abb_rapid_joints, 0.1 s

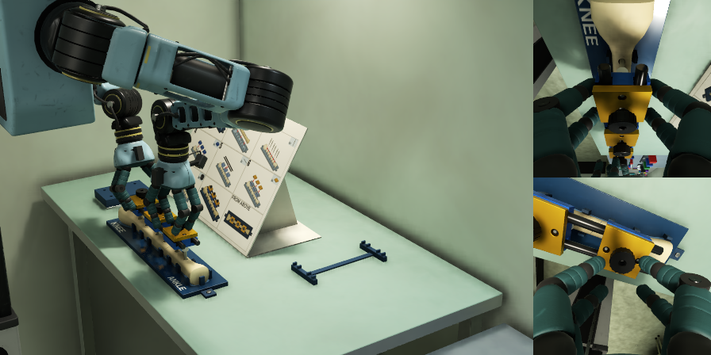R joints 69 21 -110 112 -115 75 -13, 281 -27 116, -7 -3 -100, 36 -93 0, 34, tips 19 -25 131, 19 25 131, -19 24 131, -19 -24 131. L joints 31 66 -77 122 -122 51 56, 298 170 85, 1 -34 -94, 100 1 1, 47, tips 19 32 131, 19 -31 131, -19 -31 131, -19 32 131. Torso joints 908. Base. Camera -315 -1367 795, 48 79 -37, 85 -52 0
T_ROB_R: MoveAbsJ [69.5,21.2,-109.8,112.5,-114.7,74.8,-13.4], vmax, fine, tool0;
T_ROB_R: g_MoveTo 33.8;
T_ROB_R: Set_thumb [18.6,-25.0,131.1];
T_ROB_R: Set_index [18.6,25.0,131.0];
T_ROB_R: Set_middle [-18.6,24.4,131.0];
T_ROB_R: Set_ring [-18.6,-24.4,131.1];
T_ROB_L: MoveAbsJ [30.8,66.3,-76.9,122.2,-122.1,51.2,56.3], vmax, fine, tool0;
T_ROB_L: g_MoveTo 46.9;
T_ROB_L: Set_thumb [18.5,31.9,130.7];
T_ROB_L: Set_index [18.6,-31.2,131.1];
T_ROB_L: Set_middle [-18.6,-31.3,130.9];
T_ROB_L: Set_ring [-18.6,31.8,130.8];
Set_torso [908.0];
Set_base [0.0,0.0,0.0];

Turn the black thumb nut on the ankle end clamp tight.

T_ROB_R: MoveAbsJ [74.5,19.0,-114.5,112.3,-112.9,73.2,-46.2], vmax, fine, tool0;
T_ROB_R: g_MoveTo 34.1;
T_ROB_R: Set_thumb [18.6,-25.6,130.4];
T_ROB_R: Set_index [18.6,25.2,130.6];
T_ROB_R: Set_middle [-18.6,24.5,130.9];
T_ROB_R: Set_ring [-18.6,-24.4,130.8];
T_ROB_L: g_MoveTo 31.4;
T_ROB_L: Set_thumb [18.5,23.4,129.4];
T_ROB_L: Set_index [18.6,-16.6,128.0];
T_ROB_L: Set_middle [-18.6,-16.6,127.9];
T_ROB_L: Set_ring [-18.6,17.4,127.8];
